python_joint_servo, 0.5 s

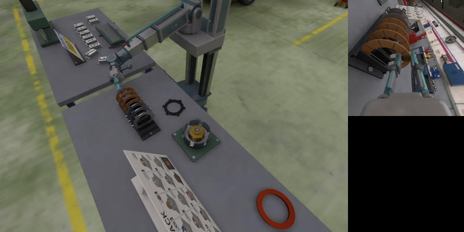R joints -6 80 92 92 86 -67 14, 744 282 109, 28 95 -12, 39 1 92, 22. Torso joints 599. Base. Camera 862 976 735, -33 -49 -81, -82 58 -2
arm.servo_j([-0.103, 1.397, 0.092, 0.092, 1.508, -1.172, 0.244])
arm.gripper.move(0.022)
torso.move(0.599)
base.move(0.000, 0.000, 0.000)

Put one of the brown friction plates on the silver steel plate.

arm.servo_j([-0.103, 1.436, 0.090, 0.090, 1.493, -1.172, 0.286])
arm.gripper.move(0.000)
